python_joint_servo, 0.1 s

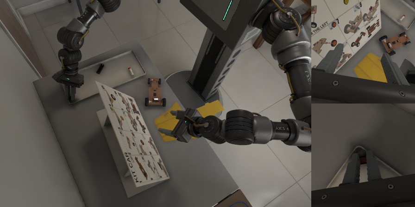R joints 72 14 -89 35 -43 4 -109, 768 -175 31, 43 34 -84, 61 -79 -1, 14. L joints 80 61 -78 109 -52 13 -109, 539 251 235, 24 -67 -71, -94 -34 0, 74. Torso joints 768. Base. Camera 801 436 1032, -31 -31 -90, -79 61 6
right.servo_j([1.260, 0.242, -1.548, 0.610, -0.749, 0.063, -1.897])
right.gripper.move(0.014)
left.servo_j([1.395, 1.073, -1.362, 1.902, -0.914, 0.235, -1.903])
left.gripper.move(0.074)
torso.move(0.768)
base.move(0.000, 0.000, 0.000)

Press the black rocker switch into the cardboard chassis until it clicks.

right.servo_j([1.270, 0.265, -1.537, 0.664, -0.764, 0.037, -1.879])
right.gripper.move(0.009)
left.servo_j([1.395, 1.073, -1.362, 1.903, -0.914, 0.234, -1.902])
